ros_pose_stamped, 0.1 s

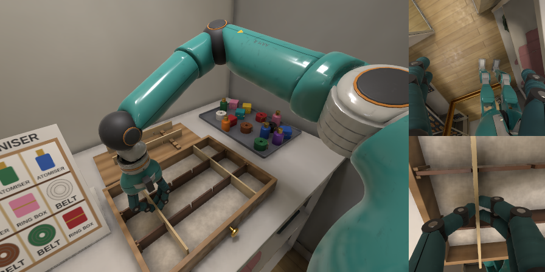R 365 -357 906, -7 -1 -100, -85 -52 7, 0, tips 0 -8 145, 12 8 146, -12 8 146. L 466 200 1055, 0 0 -100, 0 -100 0, 126, tips 0 75 145, 12 -74 147, -12 -74 147. Base. Camera 278 -55 1323, -12 -80 -58, -99 17 -2
right_pose: {position: {x: 0.3655, y: -0.3565, z: 0.9062}, orientation: {x: 0.871, y: -0.490, z: -0.028, w: 0.024}}
right_gripper: {position: 0.0000}
right_thumb: {thumb_x: 0.0000, thumb_y: -0.0081, thumb_z: 0.1448}
right_index: {index_x: 0.0115, index_y: 0.0080, index_z: 0.1456}
right_middle: {middle_x: -0.0115, middle_y: 0.0079, middle_z: 0.1457}
left_pose: {position: {x: 0.4659, y: 0.2005, z: 1.0548}, orientation: {x: 1.000, y: 0.001, z: 0.000, w: 0.000}}
left_gripper: {position: 0.1261}
left_thumb: {thumb_x: 0.0000, thumb_y: 0.0752, thumb_z: 0.1454}
left_index: {index_x: 0.0115, index_y: -0.0741, index_z: 0.1465}
left_middle: {middle_x: -0.0115, middle_y: -0.0741, middle_z: 0.1465}
base: {forward: 0.0000, left: 0.0000, turn_left: 0.000}

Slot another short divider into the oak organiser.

right_pose: {position: {x: 0.3660, y: -0.3561, z: 0.9013}, orientation: {x: 0.871, y: -0.490, z: -0.028, w: 0.023}}
right_thumb: {thumb_x: 0.0000, thumb_y: 0.0130, thumb_z: 0.1336}
right_index: {index_x: 0.0115, index_y: -0.0090, index_z: 0.1366}
right_middle: {middle_x: -0.0115, middle_y: -0.0092, middle_z: 0.1366}
base: {forward: 0.0001, left: 0.0000, turn_left: 0.000}
